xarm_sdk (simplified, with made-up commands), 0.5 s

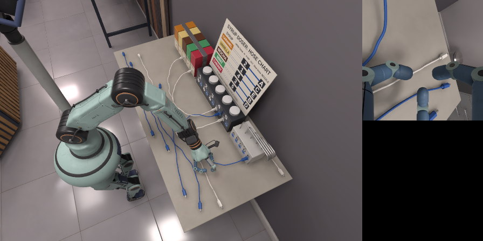R 490 -354 86, 22 -69 -69, -73 -58 34, 32, tips 0 -24 133, 20 12 133, -20 12 133. Base. Camera 246 -564 1086, 20 45 -87, 91 -40 -1
arm.set_servo_cartesian([490.3, -354.5, 86.4, 153.6, -39.1, -34.1])
arm.set_gripper_position(189)
arm.move_thumb(0.0, -24.1, 132.8)
arm.move_index(20.5, 11.8, 132.8)
arm.move_middle(-20.4, 12.0, 132.6)
base.move(0.0, 0.0, 0.0)

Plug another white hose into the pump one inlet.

arm.set_servo_cartesian([467.3, -432.7, 68.3, 156.8, -35.3, -53.3])
arm.set_gripper_position(188)
arm.move_thumb(0.0, -23.4, 133.4)
arm.move_index(20.7, 11.4, 132.8)
arm.move_middle(-20.5, 12.0, 132.6)
